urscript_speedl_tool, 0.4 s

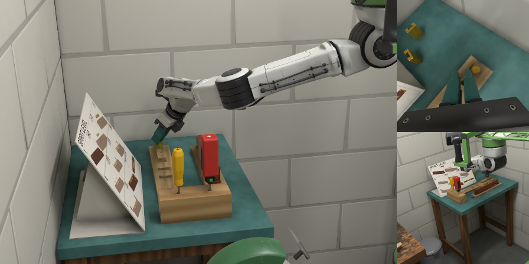R -155 684 1775, -49 81 31, 54 0 84, 12. Base. Camera 1549, -1 35 94, 100 3 0

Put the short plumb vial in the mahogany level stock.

speedl(in_tool([0.013, 0.001, -0.019, 0.00, 0.00, 0.00]), a=5)
rq_move(233)
set_base([0.000, 0.000, 0.000])
